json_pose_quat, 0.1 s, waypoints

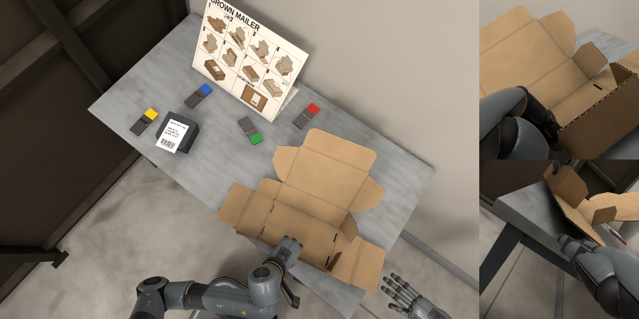R 490 -401 781, 6 19 -98, 29 94 20, 28, tips 59 103 74, 33 142 97, 6 153 101, -22 144 97. L 446 4 877, 8 -21 -97, -100 3 -9, 0, tips 18 -37 122, 24 -51 124, 6 -48 124, -14 -42 57. Base. Camera 359 163 1827, 28 14 -95, 49 -87 1
{"right": {"position": [0.490, -0.401, 0.781], "rotation": [0.013, 0.148, 0.984, 0.100], "gripper": 0.028, "thumb": [0.059, 0.103, 0.074], "index": [0.033, 0.142, 0.097], "middle": [0.006, 0.153, 0.101], "ring": [-0.022, 0.144, 0.097]}, "left": {"position": [0.446, 0.004, 0.877], "rotation": [0.043, 0.688, -0.717, 0.106], "gripper": 0.000, "thumb": [0.018, -0.037, 0.122], "index": [0.024, -0.051, 0.124], "middle": [0.006, -0.048, 0.124], "ring": [-0.014, -0.042, 0.057]}, "base": [0.000, 0.000, 0.000]}

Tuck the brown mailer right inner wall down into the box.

{"right": {"position": [0.487, -0.359, 0.781], "rotation": [0.013, 0.146, 0.984, 0.097], "thumb": [0.060, 0.103, 0.074], "index": [0.034, 0.142, 0.097], "ring": [-0.022, 0.143, 0.098]}, "left": {"position": [0.445, 0.004, 0.877], "rotation": [0.046, 0.689, -0.715, 0.110], "thumb": [0.023, -0.069, 0.105], "index": [0.023, -0.033, 0.114], "middle": [0.006, -0.031, 0.112], "ring": [-0.013, -0.042, 0.057]}}
